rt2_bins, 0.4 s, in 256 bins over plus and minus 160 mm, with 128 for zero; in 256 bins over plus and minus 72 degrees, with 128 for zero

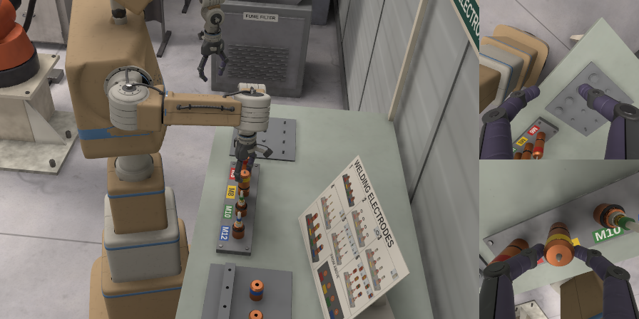R 350 -116 103, 0 0 -100, -66 -75 0, 32, tips 0 -25 146, 0 24 146. L 309 300 221, 0 0 -100, 89 45 0, 49, tips 0 33 146, 0 -33 147. Base. Camera 69 -1307 1245, 16 73 -66, 98 -18 4

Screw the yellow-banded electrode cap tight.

0 128 129 128 128 128 43 219 128 127 128 128 129 128 128 128 128 128 128 128 155 128 128 128 128 128 128 128 128 128
